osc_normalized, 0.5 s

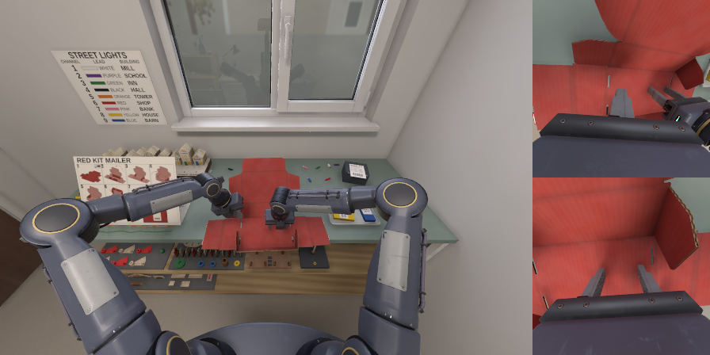R 505 -51 756, 21 1 -98, 3 -100 0, 59. L 514 109 821, 17 -36 -92, 4 -93 37, 0. Base. Head 0 40. Camera 56 0 1412, 76 0 -64, 0 -100 0

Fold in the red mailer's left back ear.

[0.000, 0.000, 0.000, 0.000, 0.000, 0.000, -0.08, 0.484, 0.365, -0.049, -0.106, 0.193, -0.091, 0.99, 0.000, 0.000, 0.000, 0.000, 0.000]
